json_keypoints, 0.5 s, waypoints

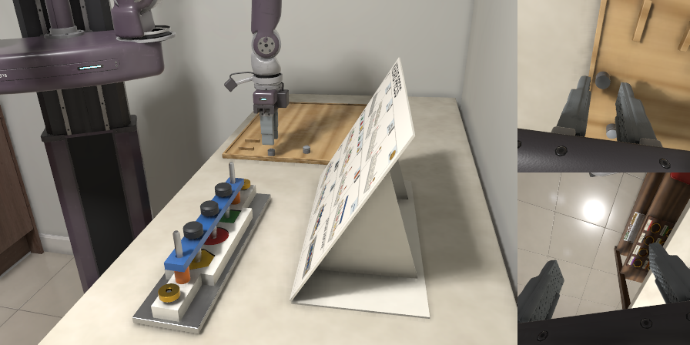R 331 -109 311, 0 0 -100, 0 100 0, 94. L 120 445 57, 0 -1 -100, -89 47 0, 30. Base. Camera 1166 206 465, -89 17 -42, 22 97 -6
{"right": {"points": [331.3, -109.1, 430.6, 331.3, -166.3, 310.7, 331.3, -52.3, 310.5]}, "left": {"points": [120.0, 445.8, 176.5, 97.7, 456.7, 56.5, 141.8, 433.5, 56.5]}, "base": [0.0, 0.0, 0.000]}

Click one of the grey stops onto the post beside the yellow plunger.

{"right": {"points": [331.6, -108.8, 430.6, 331.5, -165.9, 310.6, 331.5, -51.9, 310.5]}, "left": {"points": [121.1, 446.8, 150.3, 98.8, 457.9, 30.3, 142.9, 434.6, 30.3]}, "base": [0.1, 0.0, 0.000]}
